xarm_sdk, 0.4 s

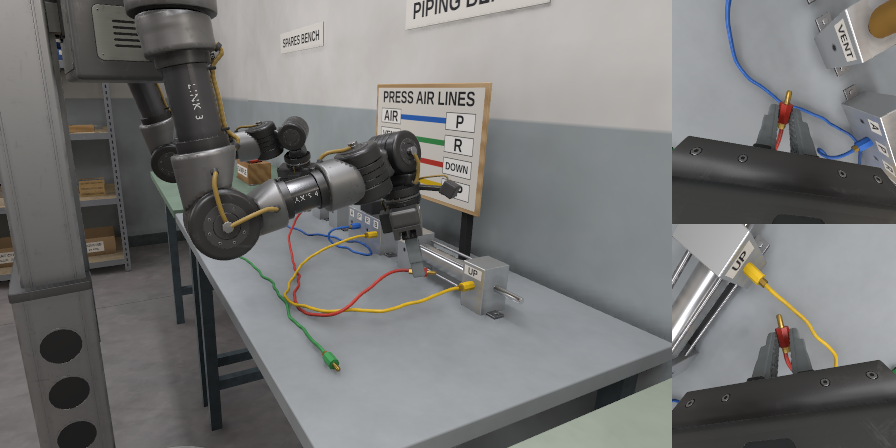R 446 -346 89, 19 -17 -97, -65 -76 1, 15. L 489 175 85, 21 13 -97, 68 -74 5, 15. Base. Camera -84 -938 394, 50 82 -28, 86 -52 1
right.set_servo_cartesian([446.1, -346.0, 89.1, 179.5, -14.9, -40.5])
right.set_gripper_position(120)
left.set_servo_cartesian([488.6, 175.3, 85.4, 177.2, -13.8, 43.2])
left.set_gripper_position(120)
base.move(0.0, 0.0, 0.0)

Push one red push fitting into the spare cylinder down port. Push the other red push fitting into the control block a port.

right.set_servo_cartesian([477.6, -258.6, 90.2, 180.1, -14.9, -26.8])
right.set_gripper_position(4)
left.set_servo_cartesian([512.0, 127.0, 88.4, 177.9, -13.9, 24.9])
left.set_gripper_position(0)
base.move(0.1, 0.0, 0.0)
